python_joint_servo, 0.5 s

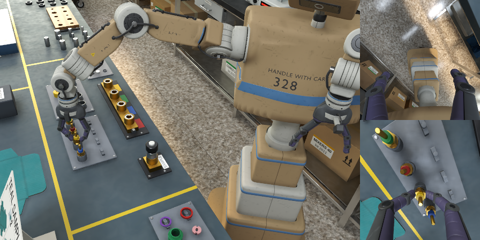R joints -39 120 -34 65 -16 46 7, 233 -734 46, 1 0 -100, -10 99 0, 16, tips 0 -16 146, 0 17 146. L joints 121 -2 -89 106 -81 28 -70, 282 31 192, 0 0 -100, 0 -100 0, 126, tips 0 75 146, 0 -74 147. Torso joints 502. Base. Camera 1032 -276 828, -77 -10 -63, -16 99 4
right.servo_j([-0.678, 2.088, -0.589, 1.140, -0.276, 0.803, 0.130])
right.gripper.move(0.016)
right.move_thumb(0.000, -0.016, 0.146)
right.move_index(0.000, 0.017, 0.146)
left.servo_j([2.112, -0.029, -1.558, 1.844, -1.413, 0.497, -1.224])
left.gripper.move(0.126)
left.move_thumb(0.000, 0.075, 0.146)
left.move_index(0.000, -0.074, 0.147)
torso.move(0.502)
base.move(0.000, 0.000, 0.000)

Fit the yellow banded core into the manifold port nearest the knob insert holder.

right.servo_j([-0.429, 2.169, -0.908, 1.279, -0.157, 0.820, -0.231])
right.gripper.move(0.001)
right.move_thumb(0.000, -0.001, 0.139)
right.move_index(0.000, -0.006, 0.136)
left.servo_j([2.112, -0.029, -1.557, 1.846, -1.413, 0.497, -1.222])
